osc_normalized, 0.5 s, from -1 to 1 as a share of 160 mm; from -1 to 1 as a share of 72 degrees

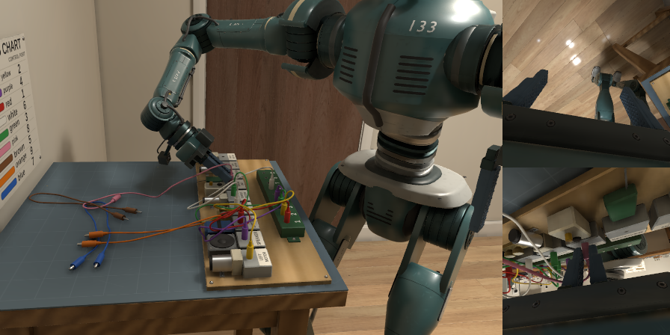R 235 -283 55, -47 61 -64, -79 -61 -1, 10. L 379 334 227, 0 0 -100, 0 -100 0, 110. Base. Camera 862 368 444, -68 -63 -37, -69 72 5

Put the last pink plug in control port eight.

[0.007, -0.015, 0.019, 0.000, 0.001, 0.005, 0.55, 0.000, 0.000, 0.000, 0.000, 0.000, 0.000, -1.00, 0.000, 0.000, 0.000]
